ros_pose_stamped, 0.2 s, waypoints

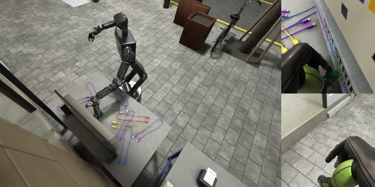R 396 -449 184, 40 46 -79, 75 -67 -1, 18, tips 15 23 125, 15 69 125, 6 44 74, -10 40 66, -21 39 60. L 524 705 59, 46 25 -85, 57 -82 6, 4, tips 13 -33 124, 15 -60 126, 7 -45 63, -10 -43 56, -22 -42 51. Base. Camera 357 1301 1310, -25 -51 -82, -94 33 8
right_pose: {position: {x: 0.3960, y: -0.4488, z: 0.1842}, orientation: {x: -0.865, y: -0.386, z: -0.291, w: 0.134}}
right_gripper: {position: 0.0182}
right_thumb: {thumb_x: 0.0149, thumb_y: 0.0233, thumb_z: 0.1247}
right_index: {index_x: 0.0154, index_y: 0.0692, index_z: 0.1251}
right_middle: {middle_x: 0.0062, middle_y: 0.0436, middle_z: 0.0740}
right_ring: {ring_x: -0.0101, ring_y: 0.0402, ring_z: 0.0659}
right_little: {little_x: -0.0214, little_y: 0.0391, little_z: 0.0597}
left_pose: {position: {x: 0.5237, y: 0.7050, z: 0.0593}, orientation: {x: -0.916, y: -0.295, z: -0.267, w: 0.052}}
left_gripper: {position: 0.0041}
left_thumb: {thumb_x: 0.0128, thumb_y: -0.0334, thumb_z: 0.1236}
left_index: {index_x: 0.0154, index_y: -0.0600, index_z: 0.1260}
left_middle: {middle_x: 0.0067, middle_y: -0.0450, middle_z: 0.0629}
left_ring: {ring_x: -0.0102, ring_y: -0.0431, ring_z: 0.0558}
left_little: {little_x: -0.0219, little_y: -0.0419, little_z: 0.0505}
base: {forward: 0.0000, left: 0.0000, turn_left: 0.000}

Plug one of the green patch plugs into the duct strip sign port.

right_pose: {position: {x: 0.3970, y: -0.4486, z: 0.1838}, orientation: {x: -0.865, y: -0.386, z: -0.291, w: 0.134}}
right_gripper: {position: 0.0180}
right_thumb: {thumb_x: 0.0152, thumb_y: 0.0233, thumb_z: 0.1238}
right_index: {index_x: 0.0152, index_y: 0.0695, index_z: 0.1251}
right_middle: {middle_x: 0.0059, middle_y: 0.0437, middle_z: 0.0732}
right_little: {little_x: -0.0208, little_y: 0.0386, little_z: 0.0595}
left_pose: {position: {x: 0.5162, y: 0.6992, z: 0.0678}, orientation: {x: -0.916, y: -0.295, z: -0.268, w: 0.051}}
left_gripper: {position: 0.0098}
left_thumb: {thumb_x: 0.0128, thumb_y: -0.0284, thumb_z: 0.1236}
left_index: {index_x: 0.0154, index_y: -0.0650, index_z: 0.1260}
left_middle: {middle_x: 0.0066, middle_y: -0.0450, middle_z: 0.0629}
left_ring: {ring_x: -0.0104, ring_y: -0.0433, ring_z: 0.0557}
left_little: {little_x: -0.0215, little_y: -0.0419, little_z: 0.0504}
base: {forward: 0.0001, left: 0.0000, turn_left: 0.000}
